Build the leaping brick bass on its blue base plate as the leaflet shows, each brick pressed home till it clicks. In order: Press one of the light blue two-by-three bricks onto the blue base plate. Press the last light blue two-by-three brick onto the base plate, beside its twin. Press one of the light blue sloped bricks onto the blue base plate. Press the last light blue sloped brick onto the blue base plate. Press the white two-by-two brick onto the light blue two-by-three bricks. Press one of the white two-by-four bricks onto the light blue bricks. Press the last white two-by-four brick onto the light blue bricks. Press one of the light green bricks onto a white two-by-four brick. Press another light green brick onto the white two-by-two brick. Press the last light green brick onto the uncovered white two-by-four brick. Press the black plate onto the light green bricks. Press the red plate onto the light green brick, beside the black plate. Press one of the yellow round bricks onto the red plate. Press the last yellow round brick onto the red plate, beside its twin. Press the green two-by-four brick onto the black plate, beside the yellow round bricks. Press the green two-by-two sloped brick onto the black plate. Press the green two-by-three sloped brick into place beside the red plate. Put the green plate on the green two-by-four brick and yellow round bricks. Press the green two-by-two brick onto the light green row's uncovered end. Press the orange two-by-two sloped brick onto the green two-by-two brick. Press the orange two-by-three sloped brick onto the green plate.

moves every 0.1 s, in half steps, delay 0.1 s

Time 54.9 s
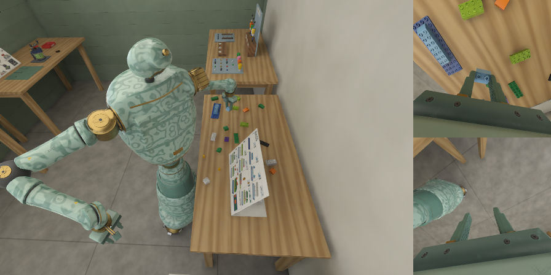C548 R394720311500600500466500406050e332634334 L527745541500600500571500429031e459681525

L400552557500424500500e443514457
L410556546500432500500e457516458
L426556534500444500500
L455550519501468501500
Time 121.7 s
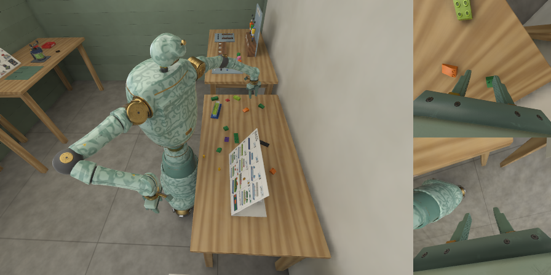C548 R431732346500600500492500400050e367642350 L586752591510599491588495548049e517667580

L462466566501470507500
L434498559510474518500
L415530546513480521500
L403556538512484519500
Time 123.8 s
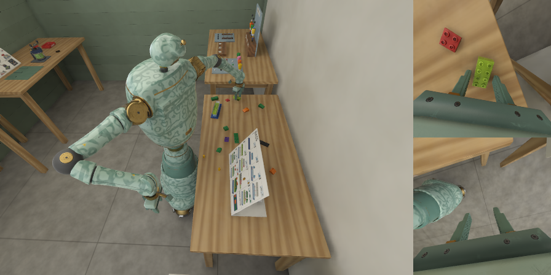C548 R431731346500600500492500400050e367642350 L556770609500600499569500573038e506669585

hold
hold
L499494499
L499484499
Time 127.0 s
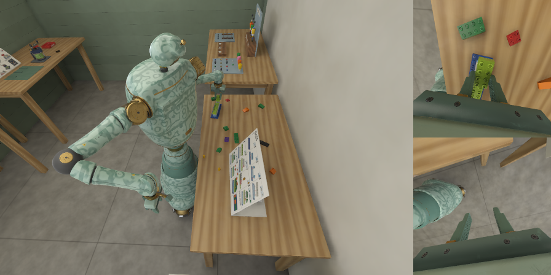C548 R431731346500600500492500400050e367642350 L511754584500600500598500479031e442699564

L500500500
L496508493e497510487
L491516487
L492518488
L498516494
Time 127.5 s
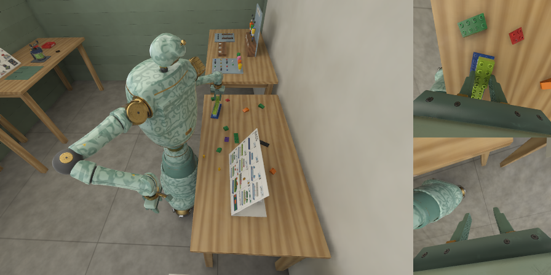C548 R431732346500600500492500400050e367642350 L510756583500600500598500479031e441700562

L500514497
L500510500
L499508501
L499506501
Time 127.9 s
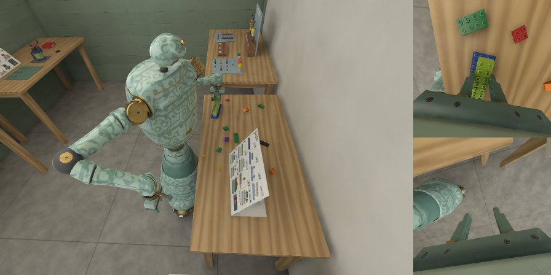C548 R431731346500600500492500400050e367642350 L510759582500600500598500479031e441702560

L500510500
L500518500
L500522500
L499520501
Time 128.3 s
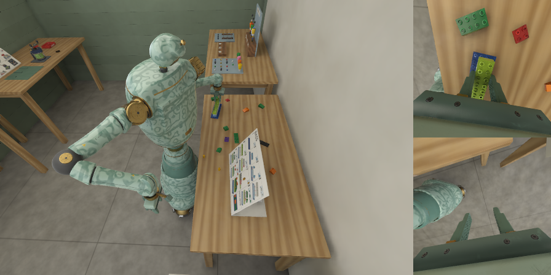C548 R431732346500600500492500400050e367642350 L510760582500600500598500479031e441702560

L499516501
hold
L499508501
L499502501
L500500500
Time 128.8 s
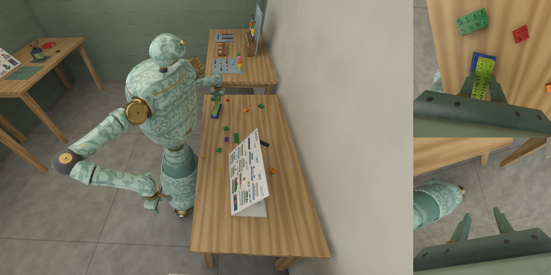C548 R431732346500600500492500400050e367642350 L510760582500600500598500479031e441702560

hold
hold
L500500500500502500514
hold
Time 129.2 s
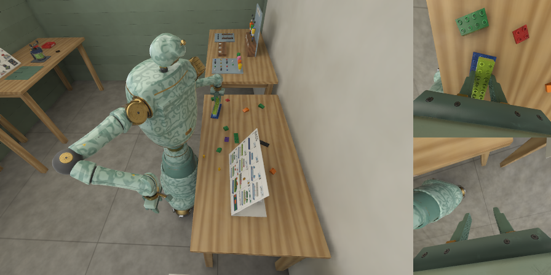C548 R431731346500600500492500400050e367642350 L510760582500600500598500479031e441702560

hold
hold
L499496501500500500504
L500482500
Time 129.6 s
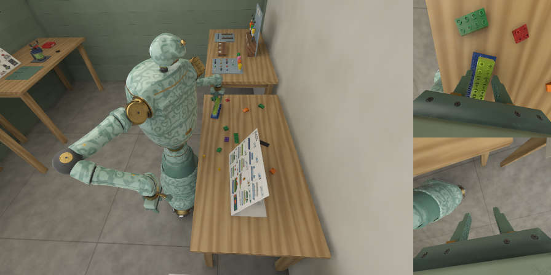C548 R431731346500600500492500400050e367642350 L510760582500600500597500478045e441702560

L501462499e498488513
L510430491500502500500e500474533
L522406480499506501500e508456557
L542398466499514501500e528444577
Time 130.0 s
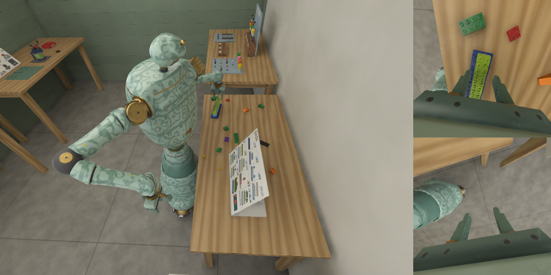C548 R431732346500600500492500400050e367642350 L511750581500600501597500477049e441699563

L559404452499520501500
L576418438499526501500
L585432427499530501500e603448574
L588448419499534501500e620462554
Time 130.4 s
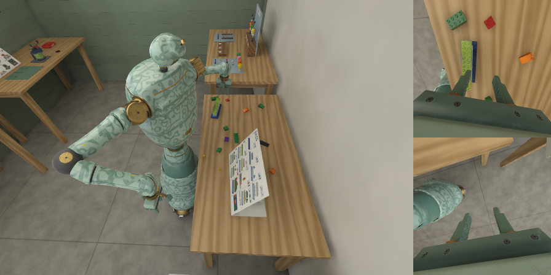C548 R431731346500600500492500400050e367642350 L524731571500600501593500463049e451687580

L590462412497536500500e630468537
L589476407497540500500e635470522
L588488403497542500500e637478504
L584498399499544499500e634480488
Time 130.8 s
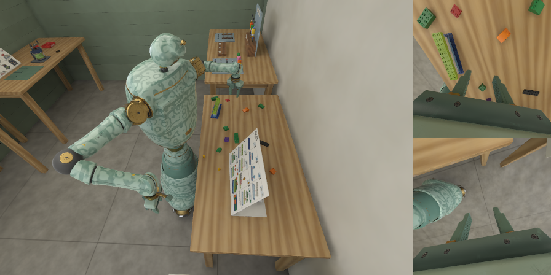C548 R431731346500600500492500400050e367642350 L543724553500600500580500439049e477679588

L580508397499544499500e629478476
L568516402499542499500e617478469
L559520413499538499500e600478465
L548520428499534499500e577490463
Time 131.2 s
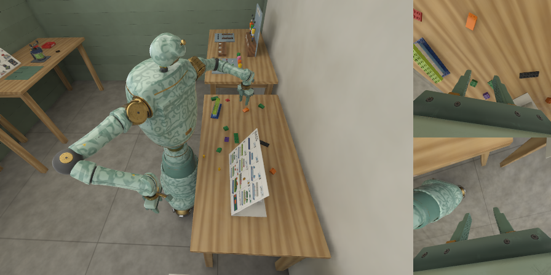C548 R431732346500600500492500400050e367642350 L558726533499600501558501418049e504674584

L542520439497530497500e558510459
L538526437496530498500e544540450
L541530429497532500500e539564433
L549540414499542499500e541580410
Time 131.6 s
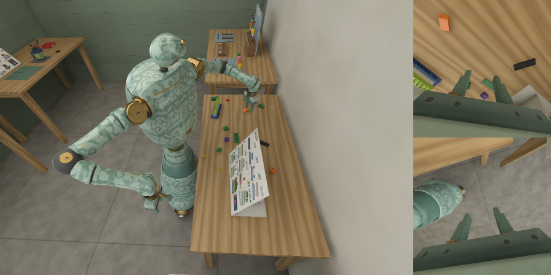C548 R431731346500600500492500400050e367642350 L566731519499600500538500408049e518675576

L555550400500550497500e539584390
L554560393499556499500e534576379
L553564394499560499500e526562375
L550570399499566496500
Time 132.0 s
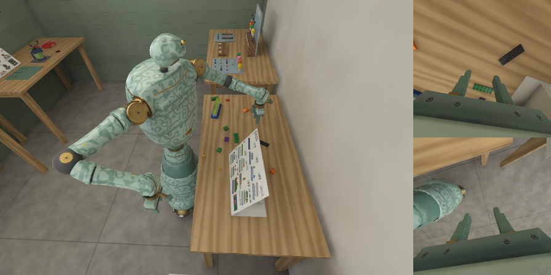C548 R431731346500600500492500400050e367642350 L577742499499600500503500400049e526691554

L549574405499568496500
L543576419499568496500
L535574434500562497500
L521560460500542497500
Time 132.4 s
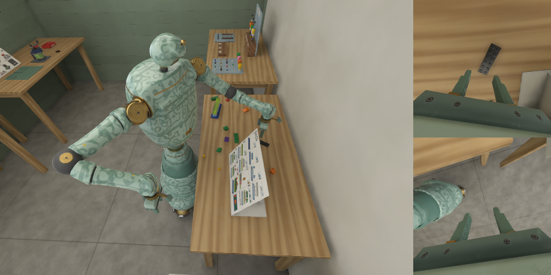C548 R431732346500600500492500400050e367642350 L586757481499600500457500410049e530698530

L509542484499520496500
L503522497
L500508500499502499500
hold
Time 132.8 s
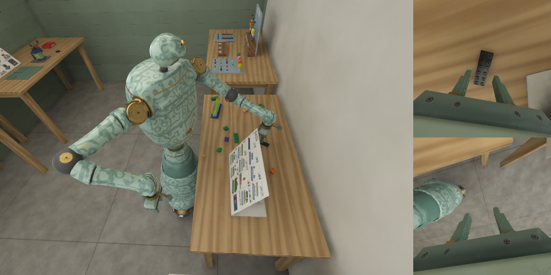C548 R431731346500600500492500400050e367642350 L588764477500600500445500417049e531698522

hold
L500506497
L502516496
L502530496
L501538499
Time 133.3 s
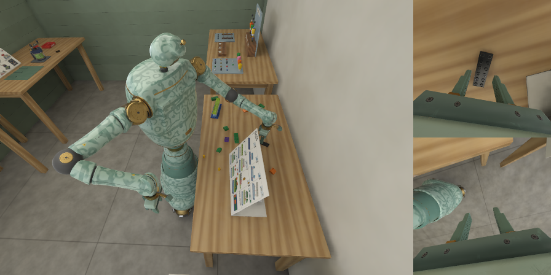C548 R431731346500600500492500400050e367642350 L588766477500600500445500417049e531698521

L500532500
L500520500500500500460
L500508500500500500460
L500502500500500500460
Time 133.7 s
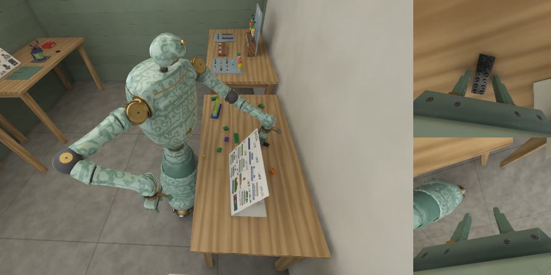C548 R431732346500600500492500400050e367642350 L588772477500600500445500417045e531698517

L500500500500500500490
L500496500500500500490
L500484500500500500490
L498468504
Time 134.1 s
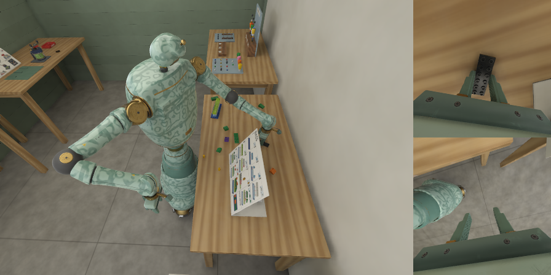C548 R431732346500600500492500400050e367642350 L588772476500600500445500417031e531698517

L491448514500492500500
L483434529500482500500
L465438557499464501500
L453450585499448501500
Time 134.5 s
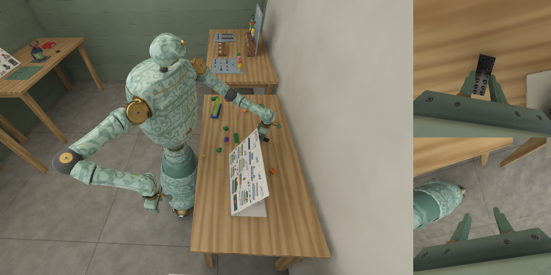C548 R431732346500600500492500400050e367642350 L586761480501600500452500412031e530699525

L442464600500438503500
L439470603500436503500
L436474603500432503500
L437476601500432503500
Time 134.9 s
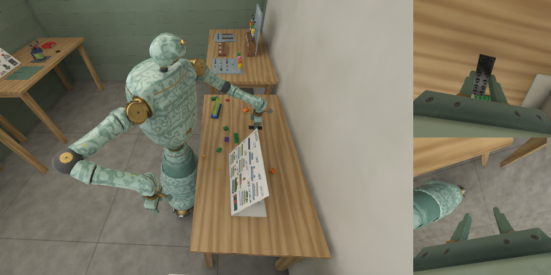C548 R431732346500600500492500400050e367642350 L574754500501600499494499400031e522699548

L442480592500438503500
L450484579500446503500
L464490556500460503500
L478494533501476501500
